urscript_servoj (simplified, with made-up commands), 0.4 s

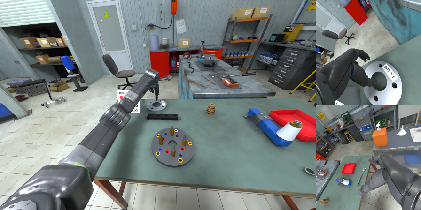R joints 89 119 -25 122 -79 82 -76, 299 -457 381, 73 41 -55, 39 -91 -15, 96, tips 15 -12 123, 21 106 124, 4 106 125, -13 107 122, -28 104 102. L joints 83 29 -41 47 30 -78 33, 724 397 63, -1 0 -100, -88 -48 1, 70, tips 15 -4 124, 24 -89 125, 6 -90 125, -10 -40 66, -21 -39 60. Torso joints 203. Base. Head 29 29. Camera 141 43 465, 70 42 -58, 47 -88 -6
right: servoj([1.5449, 2.0727, -0.4317, 2.1296, -1.3754, 1.4289, -1.3314])
right: rq_move(0)
right: set_thumb([0.015, -0.012, 0.123])
right: set_index([0.021, 0.106, 0.124])
right: set_middle([0.004, 0.106, 0.125])
right: set_ring([-0.013, 0.107, 0.122])
right: set_little([-0.028, 0.104, 0.102])
left: servoj([1.4455, 0.5099, -0.7198, 0.8165, 0.5302, -1.3532, 0.5715])
left: rq_move(69)
left: set_thumb([0.015, -0.004, 0.124])
left: set_index([0.024, -0.089, 0.125])
left: set_middle([0.006, -0.090, 0.125])
left: set_ring([-0.010, -0.040, 0.066])
left: set_little([-0.021, -0.039, 0.060])
set_torso([0.203])
set_base([0.000, 0.000, 0.0000])
set_head([0.4988, 0.4983])

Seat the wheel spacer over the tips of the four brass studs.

left: servoj([1.4607, 0.4812, -0.7253, 0.7029, 0.5015, -1.2833, 0.5771])
left: rq_move(68)
left: set_index([0.024, -0.090, 0.125])
set_base([0.000, 0.000, 0.0002])
